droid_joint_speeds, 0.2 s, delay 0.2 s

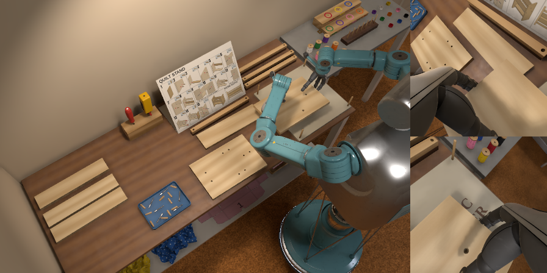R joints 79 14 -91 64 -104 83 -47, 537 -74 960, -9 52 -85, 12 -84 -53, 96, tips 15 -12 123, 21 106 124, 4 106 125. L joints 57 24 -59 83 52 -103 147, 504 141 956, 9 -51 -85, 14 -84 52, 96, tips 16 12 123, 21 -107 123, 4 -108 125. Torso joints 410. Base. Camera -277 820 2397, 47 -20 -86, -41 -91 -2

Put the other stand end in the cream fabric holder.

[0.00, 0.00, 0.00, 0.01, 0.00, 0.00, 0.00, 0.08, 0.000, 0.000, 0.000, 0.000, 0.000, 0.000, 0.000, 0.000, 0.000, 0.00, 0.00, 0.00, 0.00, 0.00, 0.00, 0.00, 0.07, 0.000, 0.000, 0.000, 0.000, 0.000, 0.000, 0.004, 0.005, 0.000, 0.000, 0.033, -0.172, 0.02]
